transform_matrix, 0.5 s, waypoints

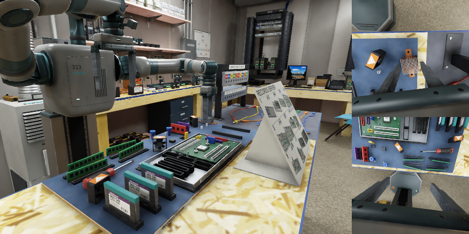R 361 -29 255, 0 0 -100, 0 -100 0, 128. L 426 501 52, 0 0 -100, -19 98 0, 64. Camera 993 -475 325, -61 75 -24, 78 63 0
right matrix: 1.000 0.000 -0.002 0.361 0.000 -1.000 -0.002 -0.029 -0.002 0.002 -1.000 0.255; gripper: 0.128
left matrix: -0.982 -0.188 0.004 0.426 -0.188 0.982 0.002 0.501 -0.005 0.002 -1.000 0.052; gripper: 0.064

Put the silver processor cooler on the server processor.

left matrix: -0.982 -0.189 0.005 0.426 -0.189 0.982 0.002 0.501 -0.005 0.001 -1.000 0.037
